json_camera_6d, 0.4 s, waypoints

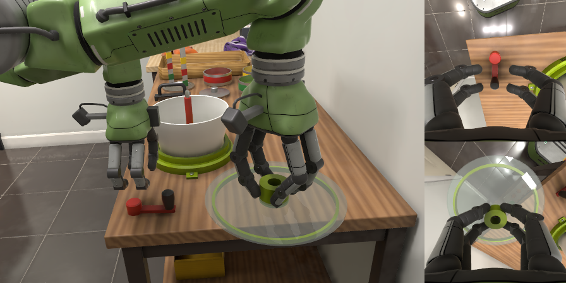R 83 60 492, 5 90 44, -74 -26 62, 16, tips 19 -15 146, 18 16 146, -18 18 146, -18 -17 146. L -130 66 652, 5 90 44, 5 -44 89, 41, tips 19 29 131, 18 -28 131, -18 -29 131, -18 28 131. Base. Camera 410, -5 -90 -44
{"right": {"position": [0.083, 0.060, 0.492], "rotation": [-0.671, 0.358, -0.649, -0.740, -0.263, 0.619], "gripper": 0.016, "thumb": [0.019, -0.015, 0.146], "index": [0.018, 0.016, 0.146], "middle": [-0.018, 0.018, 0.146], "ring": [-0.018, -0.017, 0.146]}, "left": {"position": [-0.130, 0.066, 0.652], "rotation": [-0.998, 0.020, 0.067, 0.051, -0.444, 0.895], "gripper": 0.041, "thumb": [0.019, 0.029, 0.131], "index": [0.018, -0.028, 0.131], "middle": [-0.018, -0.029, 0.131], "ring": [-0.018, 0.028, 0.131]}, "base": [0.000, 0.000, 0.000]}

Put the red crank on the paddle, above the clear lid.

{"right": {"position": [0.083, 0.060, 0.491], "rotation": [-0.671, 0.358, -0.650, -0.740, -0.263, 0.619], "gripper": 0.001, "thumb": [0.018, -0.001, 0.140], "index": [0.020, -0.002, 0.138], "middle": [-0.016, 0.001, 0.139], "ring": [-0.016, -0.002, 0.140]}, "left": {"position": [-0.125, 0.128, 0.681], "rotation": [-0.998, 0.032, 0.054, 0.034, -0.442, 0.896], "gripper": 0.041, "thumb": [0.019, 0.029, 0.131], "index": [0.018, -0.029, 0.131], "middle": [-0.018, -0.029, 0.131], "ring": [-0.018, 0.028, 0.131]}, "base": [0.000, 0.000, 0.000]}
